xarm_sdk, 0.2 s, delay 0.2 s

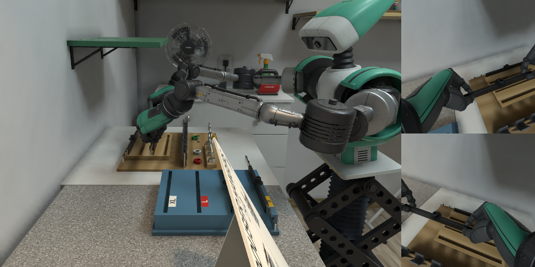R 649 -47 112, 0 46 -89, 100 -1 -1, 0, tips 15 38 124, 16 55 125, 6 45 63, -10 42 56, -22 41 51. L 650 138 112, 1 -48 -88, -100 0 -1, 0, tips 16 -37 124, 17 -54 126, 7 -45 63, -10 -41 57, -22 -41 52. Base. Camera 552 1062 421, -4 -95 -30, -100 4 2
right.set_servo_cartesian([648.7, -47.3, 112.4, -179.6, -27.5, 89.4])
right.set_gripper_position(0)
right.move_thumb(15.2, 38.5, 123.9)
right.move_index(16.1, 55.5, 125.2)
right.move_middle(6.4, 44.8, 63.1)
right.move_ring(-9.7, 41.8, 56.4)
right.move_little(-21.8, 41.1, 51.1)
left.set_servo_cartesian([649.9, 137.6, 112.3, -179.5, -28.5, -90.1])
left.set_gripper_position(0)
left.move_thumb(15.5, -37.3, 123.5)
left.move_index(17.0, -54.3, 125.8)
left.move_middle(6.7, -45.0, 62.8)
left.move_ring(-9.5, -41.3, 56.9)
left.move_little(-21.7, -41.2, 51.6)
base.move(0.0, 0.0, 0.0)

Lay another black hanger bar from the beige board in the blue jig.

right.set_servo_cartesian([607.6, 45.5, 115.5, -179.8, -27.0, 89.9])
right.move_thumb(17.2, 58.5, 115.9)
right.move_index(20.0, 36.0, 116.8)
right.move_middle(6.3, 45.0, 63.0)
right.move_ring(-10.7, 42.8, 55.4)
right.move_little(-21.8, 42.1, 51.1)
left.set_servo_cartesian([608.7, 229.1, 114.6, -180.0, -29.0, -90.4])
left.set_gripper_position(2)
left.move_thumb(17.3, -56.3, 115.7)
left.move_index(20.2, -32.4, 115.6)
left.move_middle(6.7, -45.0, 62.6)
left.move_ring(-10.6, -42.2, 56.0)
left.move_little(-21.7, -42.1, 50.7)
base.move(0.1, -0.1, 0.0)
